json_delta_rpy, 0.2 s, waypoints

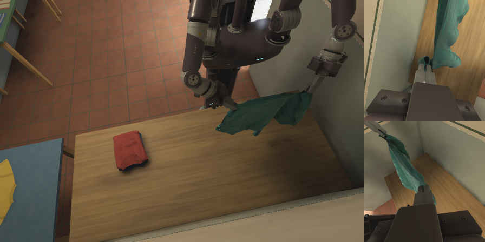R 446 -176 1371, 34 71 -61, 90 -43 -1, 3. L 443 145 1379, 46 -32 -83, -89 -9 -45, 5. Base. Camera 813 -404 2073, -44 1 -90, 18 98 -7

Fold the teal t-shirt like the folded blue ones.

{"right": {"position": {"x": 83.3, "y": -7.8, "z": -26.6}, "rotation": {"roll": 1.1, "pitch": -0.6, "yaw": -0.4}, "grip": 0.00}, "left": {"position": {"x": 82.6, "y": -9.5, "z": -27.4}, "rotation": {"roll": 7.6, "pitch": -3.7, "yaw": 2.3}}, "base": {"forward": -0.5, "left": 0.0, "turn_left": 0.0}}
